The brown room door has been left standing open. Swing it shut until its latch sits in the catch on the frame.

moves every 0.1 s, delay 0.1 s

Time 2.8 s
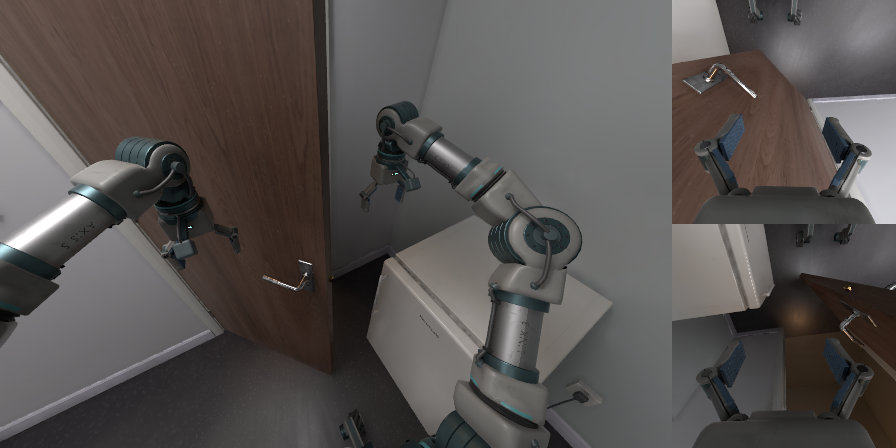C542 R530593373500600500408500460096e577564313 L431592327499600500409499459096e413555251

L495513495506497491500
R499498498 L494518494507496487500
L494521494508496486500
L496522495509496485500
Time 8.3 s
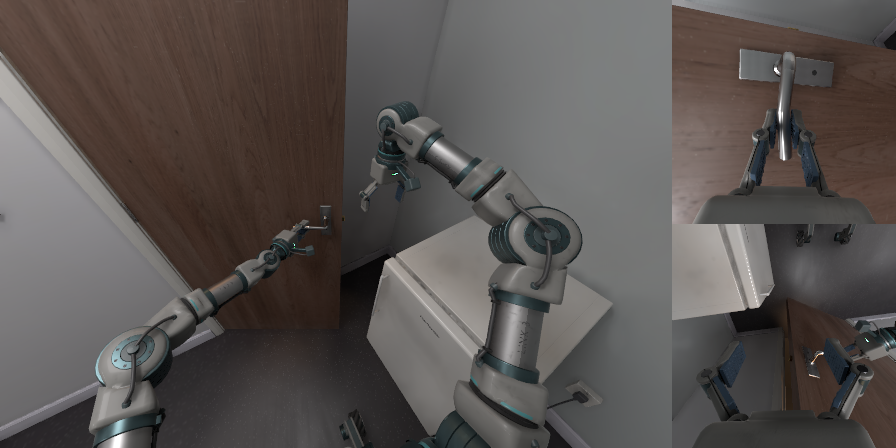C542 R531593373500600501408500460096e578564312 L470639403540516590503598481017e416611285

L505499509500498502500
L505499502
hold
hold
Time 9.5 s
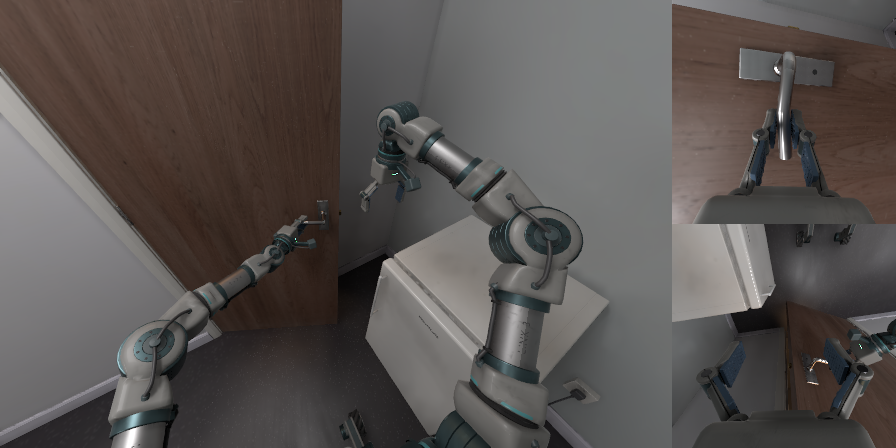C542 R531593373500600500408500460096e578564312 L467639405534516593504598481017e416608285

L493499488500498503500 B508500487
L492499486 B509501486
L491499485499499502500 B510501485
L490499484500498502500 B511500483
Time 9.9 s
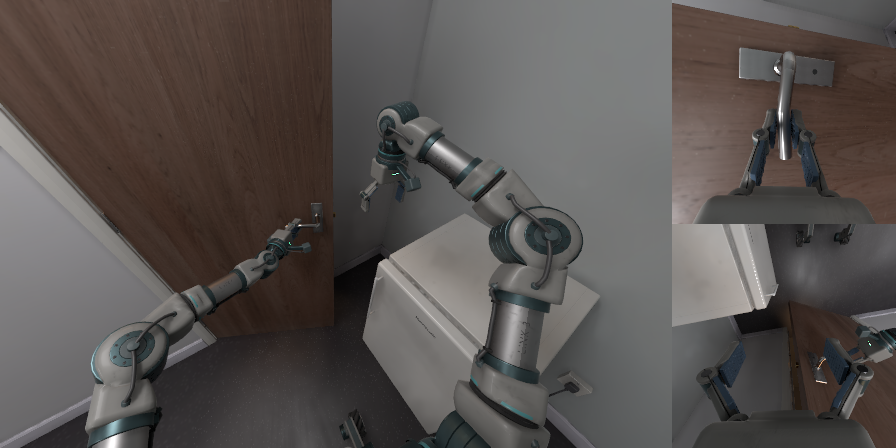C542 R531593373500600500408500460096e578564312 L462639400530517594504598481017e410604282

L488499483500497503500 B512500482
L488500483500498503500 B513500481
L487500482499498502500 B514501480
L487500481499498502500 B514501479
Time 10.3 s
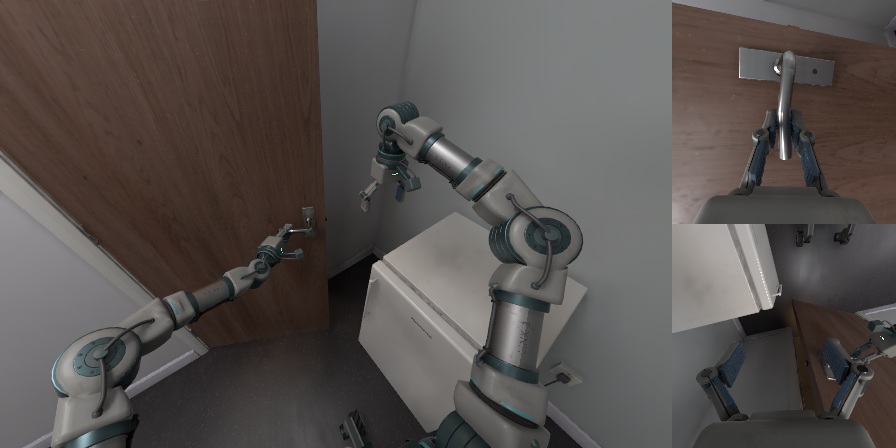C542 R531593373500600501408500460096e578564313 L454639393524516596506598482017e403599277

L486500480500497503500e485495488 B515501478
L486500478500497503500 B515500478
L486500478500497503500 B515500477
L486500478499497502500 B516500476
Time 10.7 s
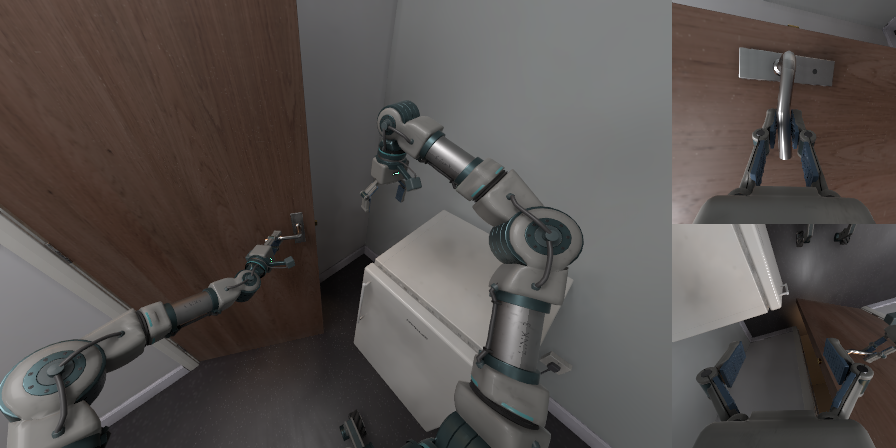C542 R531592373500600500408500460096e579564312 L447638383518516597507598482017e396595271

L486500477499497502500 B517500476
L487500477499497503500 B516500476
L487500477499497503500 B516501476
L488500475499497503500 B516501475
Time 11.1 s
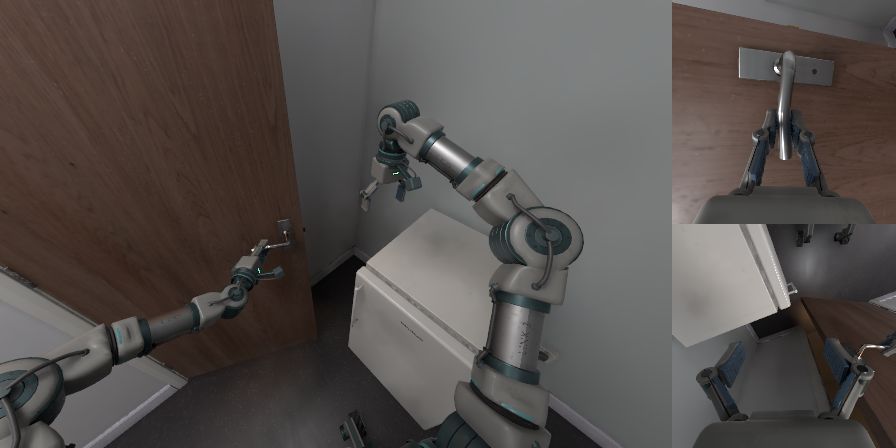C542 R531592373500600500408500460096e579564313 L438638372511517598508598482017e389592263

L488500475500497503500 B516500475
L489500476500497502500 B516500476
L491500476499497502500 B516501477
L492500477499497503500 B516501477
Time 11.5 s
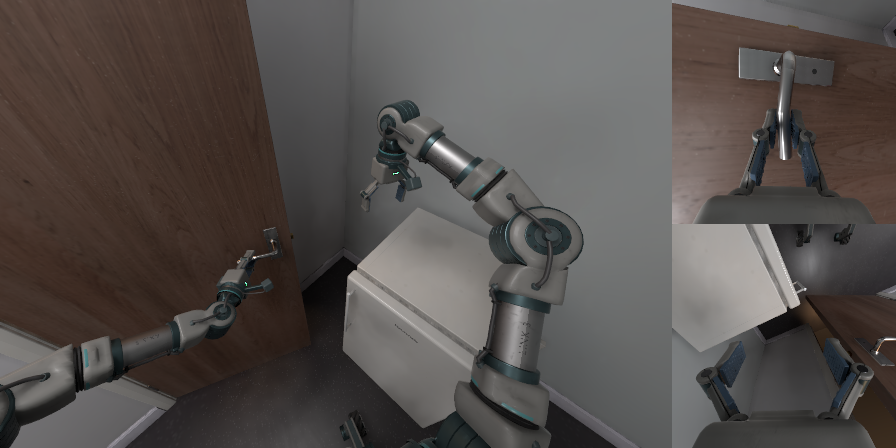C542 R531592373500600501408500460096e579564313 L430638361504516599510598483017e382590255

L492500477499497503500 B515500478
L493500478499498503500 B514500479
L494500479499498503500 B514500479
L495500479499498503500 B514500480
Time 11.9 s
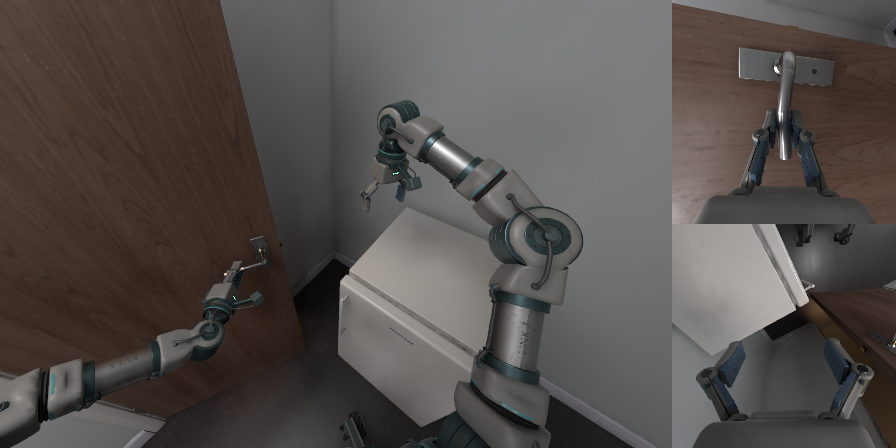C542 R531592373500600501408500460096e579564313 L424638350497516599511598484017e378589248

L496500481499498502500 B513501481
L497500483499499502500 B512501482
L498500484499499502500 B511500483
L500500485499499503500 B510500485
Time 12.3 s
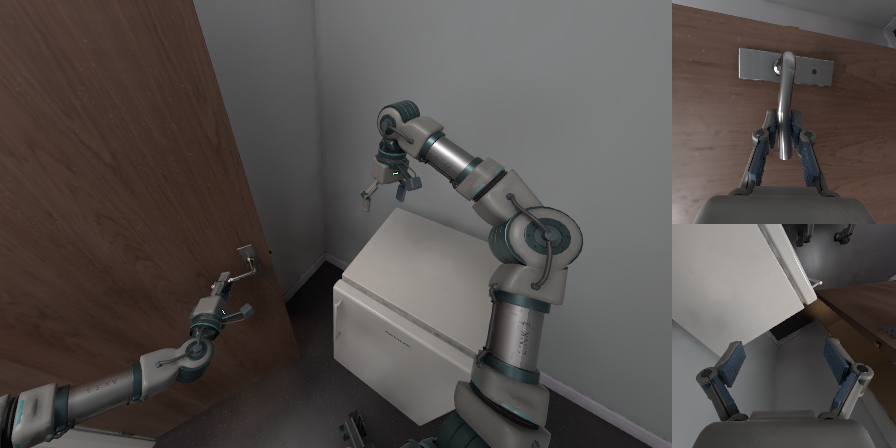C542 R531592374500600501408500460096e579564313 L420638342492516598512598485017e375589241

L502500486499499503500 B509500487
L502500488 B508500488
L503500490498500502500 B507500489
L504500492 B506500491
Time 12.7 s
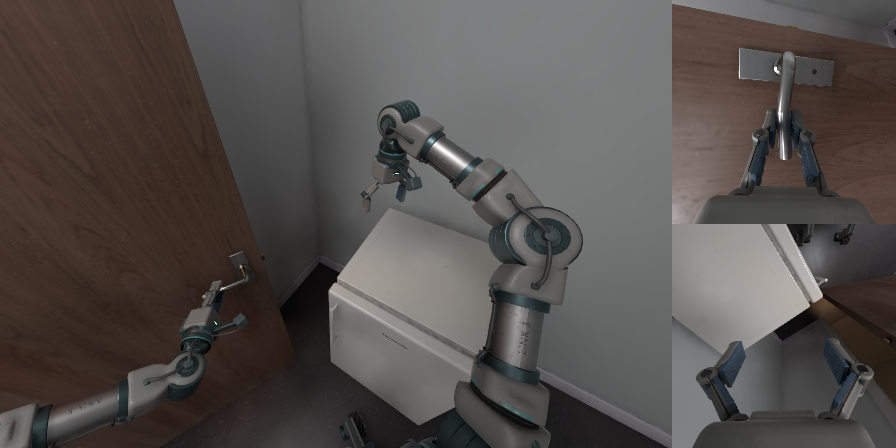C542 R531592374500600501408500460096e579565314 L417638335488516598512598485017e373590236

L506500494499501503500 B505500493
L506500496499501503500 B504500494
L507500499 B502501496
L508500501
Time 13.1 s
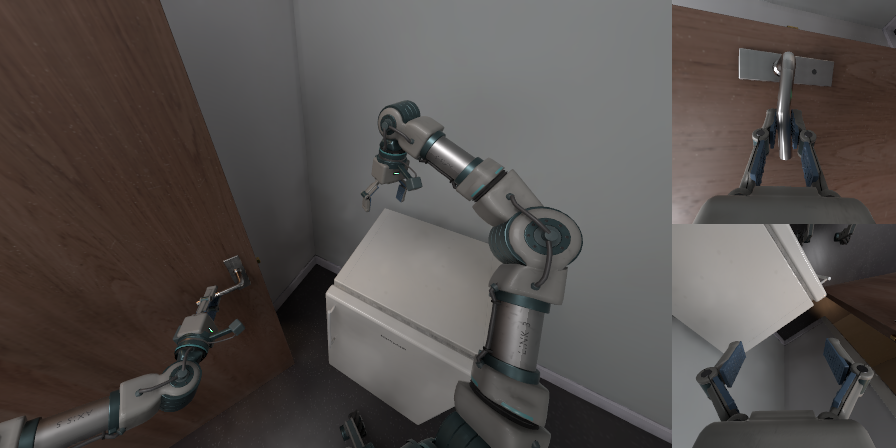C542 R532592374500600501408500460096e579565314 L416638332486516598512598485017e372590233

L509500501498502502500
hold
hold
hold
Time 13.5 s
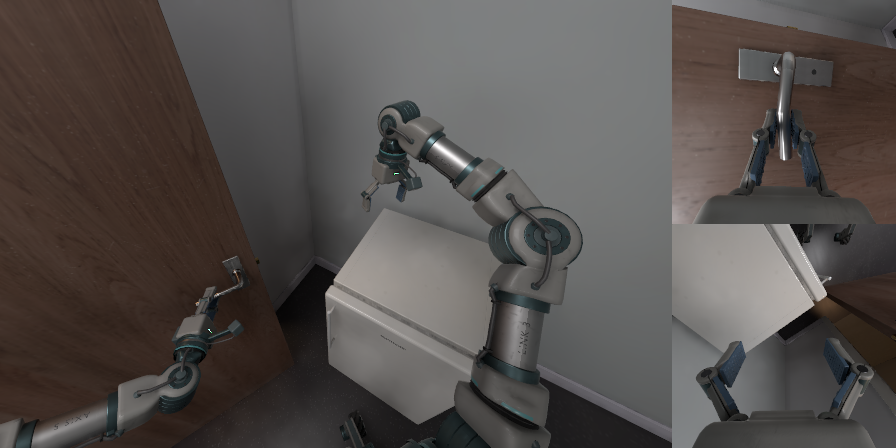C542 R532592374500600501408500460096e579565314 L416638331486517598513598485017e372590233

L498498506499499502500
L493499513499497502500
L486501523501495500500
L483503530502494497500
L480507535505493493500e500525520
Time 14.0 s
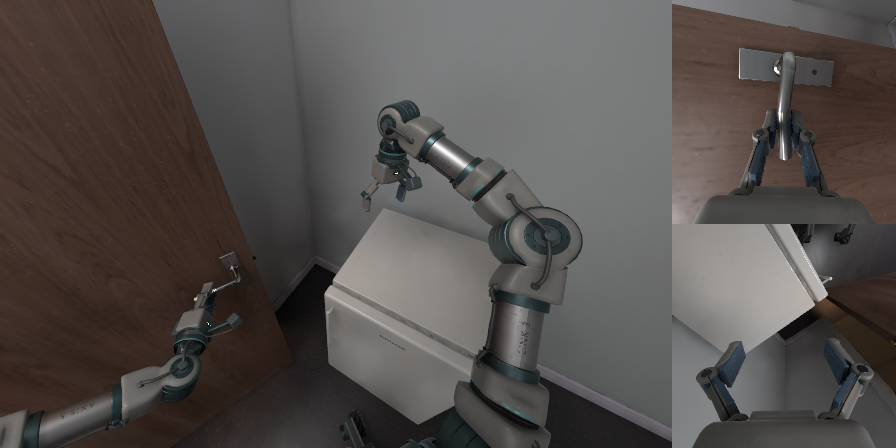C542 R531592374500600501408500460096e577564314 L410638338481515597515598488017e372592237

L478512537508493490500e499536522
L476516537509492489500e503534525
Re497501503 L476517537509492489500e507528526
L476517537509493489500
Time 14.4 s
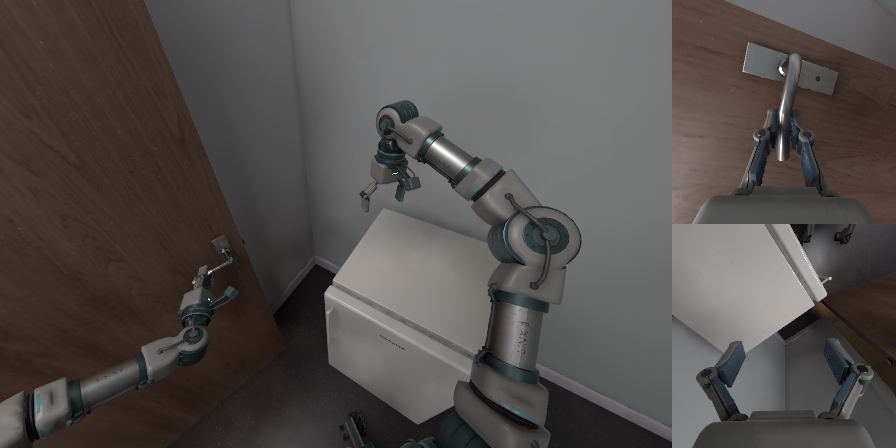C542 R530592374500600501408500460096e577565314 L398641355469506595531595504015e373605248

L476516536509493490500
L476516536509493490500
L476516536509492490500
L477516535510493490500
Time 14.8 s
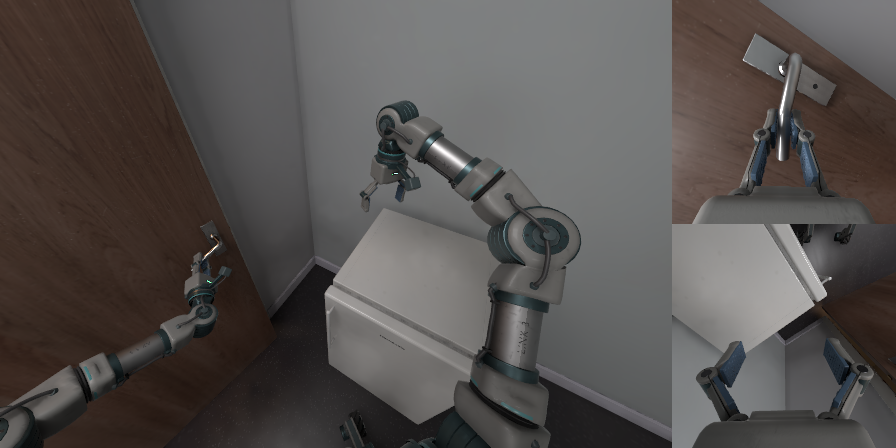C542 R531592374500600501408500460096e578565314 L385645372458496590544586525015e379616259

L479515533510493491500
L483513528507494493500
L488511523505496495500
L494509517502498497500
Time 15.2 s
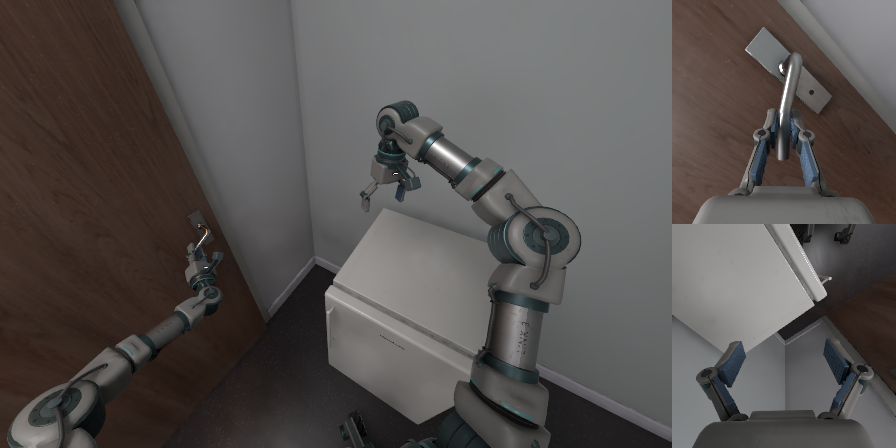C542 R531592374500600501408500460096e578565314 L373648385446488584550576542015e388626268

L498507512499499499500
L504506508
Le506501505
hold
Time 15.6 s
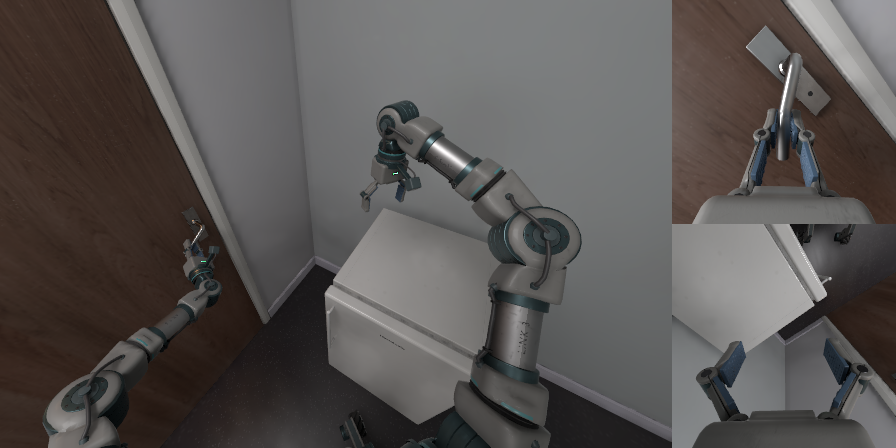C542 R531592374500600501408500460096e578565314 L369648388444487582549574546015e390627270

L509506504
L508506505498501499500
L506506506
L504506507498500499500
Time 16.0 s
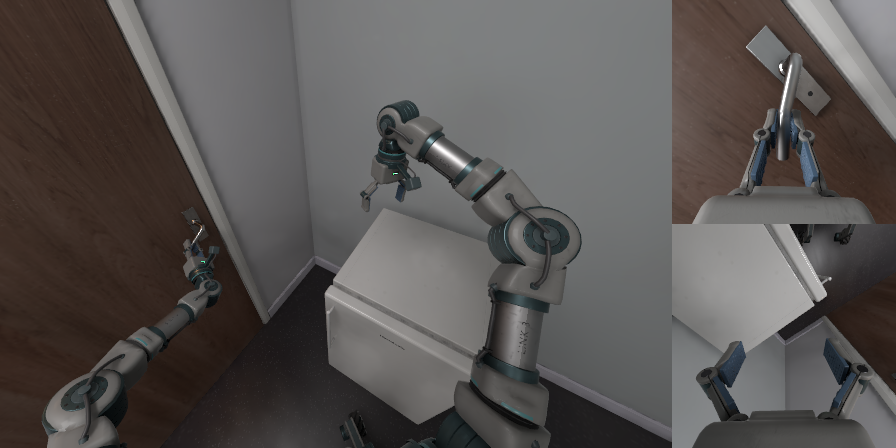C542 R531592374500600501408500460096e578565314 L369648388444487582549574546015e390627270

L503506508
L504506508
L504506508499500500500
L504506508
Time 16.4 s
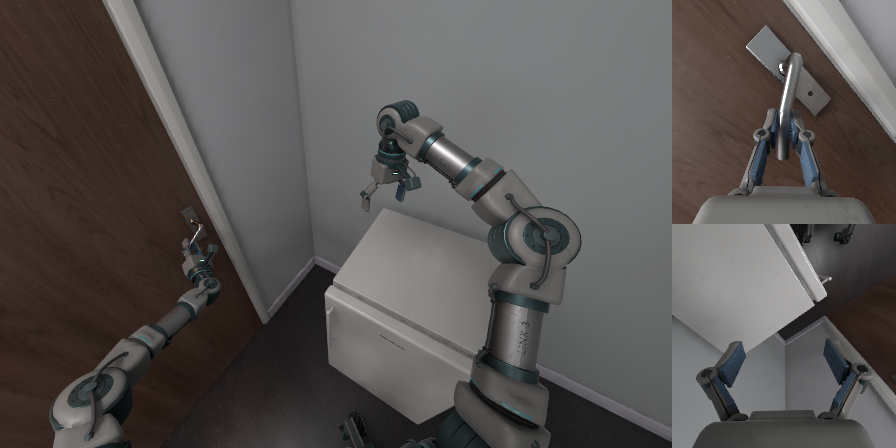C542 R531592374500600501408500460096e578565314 L367648389442488581549574546015e392627272

L504506508
L502506509498500499500
L500506510
L500501502500500500500
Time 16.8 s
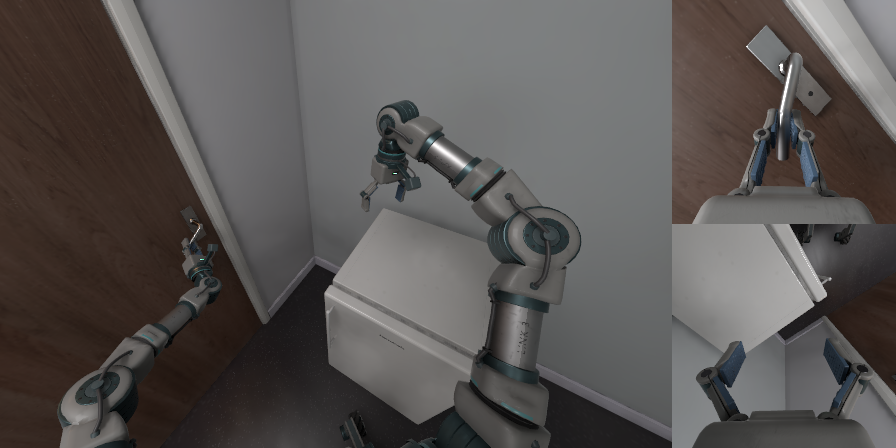C542 R530592374500600501408500460096e577565315 L365648391441487580548574548015e392628273

hold
hold
hold
hold
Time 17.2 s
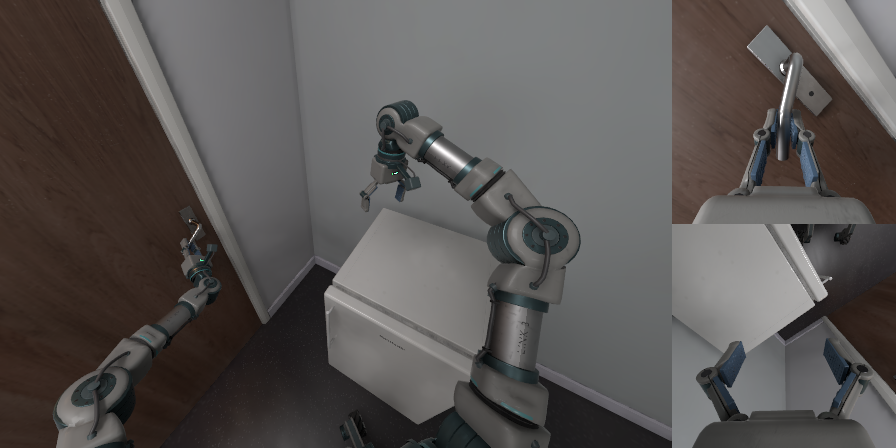C542 R530592374500600501408500460096e577564314 L365648389441487580547574548015e391628271

L501502503500501499500
L501501503499501500500
L498498501493501502500
L496494500487500505500
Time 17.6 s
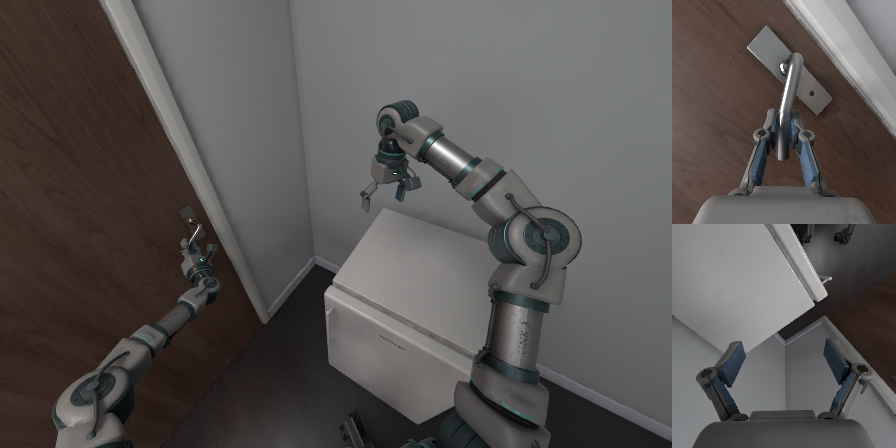C542 R530592374500600501408500460096e577564314 L365647389441489580546577544015e390626270

L495492499485500507500
L495492499484500507500
L495492499484500507500
L496492499485501507500
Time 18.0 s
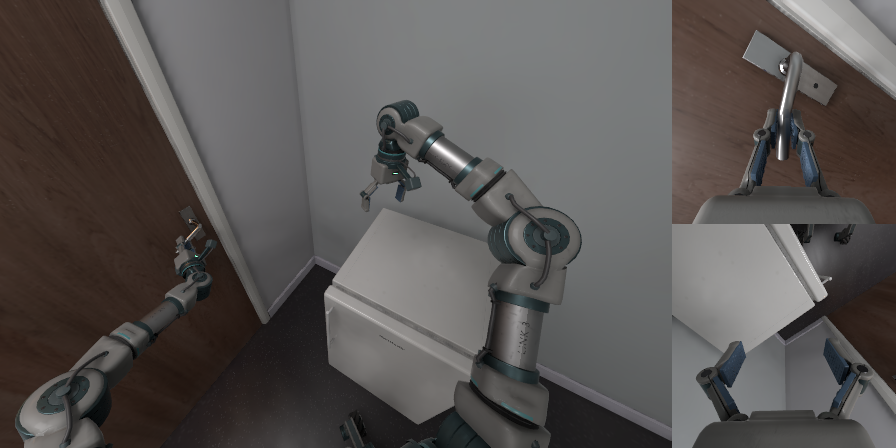C542 R530592374500600501408500460096e577565314 L364643387441502581535591523015e386616268

L496491499485501507500
L497491499485500507500
L502491496486501507500
L507493493487502506500
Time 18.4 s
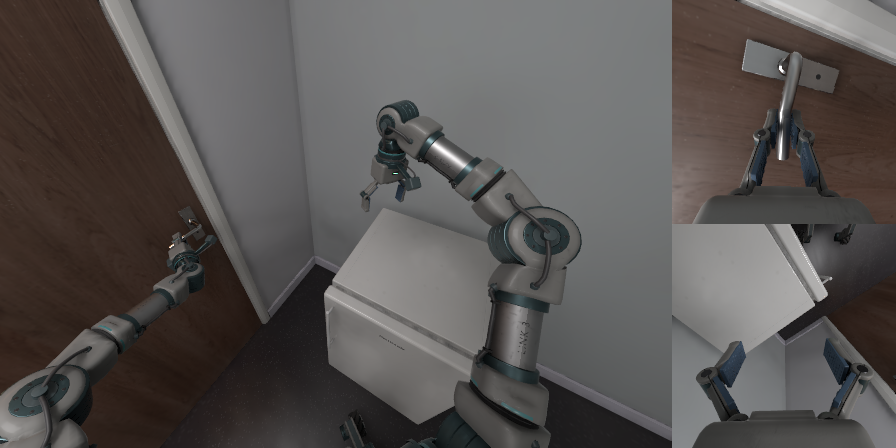C542 R530593373500600500408500460096e577564313 L364638385441513580524597501015e387607266

L507496493493502503500
hold
L506497494498501502500
hold
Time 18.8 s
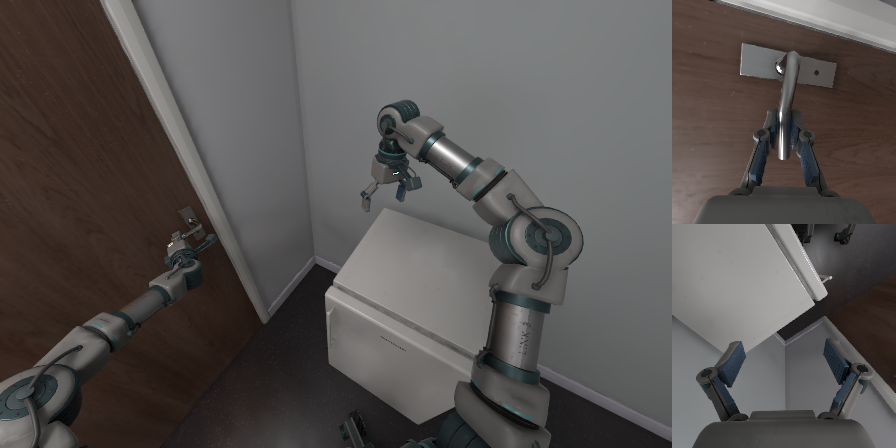C542 R531593373500600500408500460096e579564312 L365638384441516579523597497015e388604264

L506497494498501502540
L504497495498501502540
L501497496498501501540
L499499497499501501531
